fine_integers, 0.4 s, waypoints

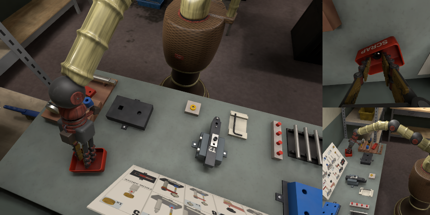R 948 -44 39, 39 4 -92, -9 100 1, 31. Base. Camera 952 273 630, -45 -25 -86, -46 89 -1
94801,-4372,3910,-1247,27415,378,3124,0,0,0

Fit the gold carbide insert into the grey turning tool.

91721,-3027,10170,-1506,27539,338,3128,1,-3,1
